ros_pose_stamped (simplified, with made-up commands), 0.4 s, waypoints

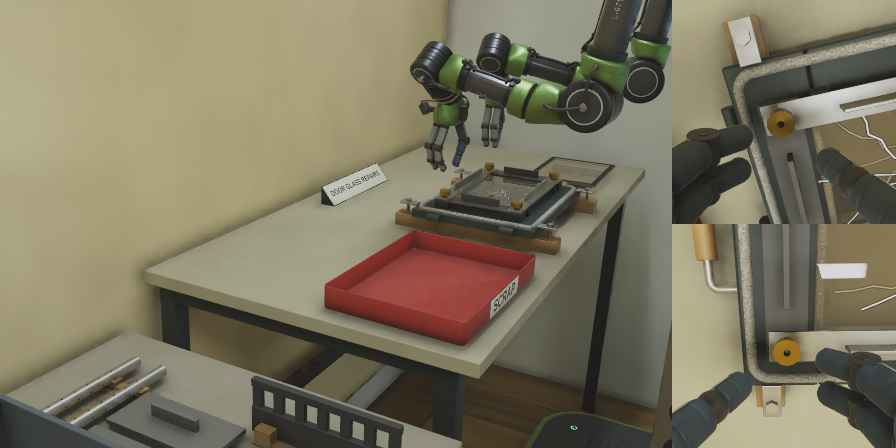R 451 -156 158, -1 0 -100, -9 100 0, 40, tips 0 -29 145, 12 28 147, -12 28 147. L 453 140 157, 0 0 -100, -31 -95 0, 39, tips 0 29 146, 12 -28 146, -12 -28 146. Base. Camera -195 1729 578, 48 -81 -32, -86 -51 2
right_pose: {position: {x: 0.4506, y: -0.1558, z: 0.1580}, orientation: {x: 0.044, y: -0.999, z: 0.000, w: 0.003}}
right_gripper: {position: 0.0398}
right_thumb: {thumb_x: 0.0000, thumb_y: -0.0288, thumb_z: 0.1451}
right_index: {index_x: 0.0115, index_y: 0.0280, index_z: 0.1466}
right_middle: {middle_x: -0.0115, middle_y: 0.0281, middle_z: 0.1466}
left_pose: {position: {x: 0.4531, y: 0.1402, z: 0.1571}, orientation: {x: 0.988, y: -0.155, z: -0.002, w: 0.000}}
left_gripper: {position: 0.0395}
left_thumb: {thumb_x: 0.0000, thumb_y: 0.0289, thumb_z: 0.1456}
left_index: {index_x: 0.0115, index_y: -0.0277, index_z: 0.1462}
left_middle: {middle_x: -0.0115, middle_y: -0.0276, middle_z: 0.1462}
base: {forward: 0.0000, left: 0.0000, turn_left: 0.000}

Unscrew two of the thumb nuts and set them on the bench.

right_pose: {position: {x: 0.4516, y: -0.1567, z: 0.1514}, orientation: {x: 0.026, y: -1.000, z: 0.000, w: 0.003}}
right_gripper: {position: 0.0376}
right_thumb: {thumb_x: 0.0000, thumb_y: -0.0268, thumb_z: 0.1451}
right_index: {index_x: 0.0115, index_y: 0.0260, index_z: 0.1466}
right_middle: {middle_x: -0.0115, middle_y: 0.0260, middle_z: 0.1466}
left_pose: {position: {x: 0.4530, y: 0.1393, z: 0.1503}, orientation: {x: 0.986, y: -0.168, z: -0.003, w: 0.000}}
left_gripper: {position: 0.0375}
left_thumb: {thumb_x: 0.0000, thumb_y: 0.0259, thumb_z: 0.1445}
left_index: {index_x: 0.0115, index_y: -0.0267, index_z: 0.1462}
left_middle: {middle_x: -0.0115, middle_y: -0.0267, middle_z: 0.1462}
base: {forward: -0.0001, left: 0.0000, turn_left: 0.000}
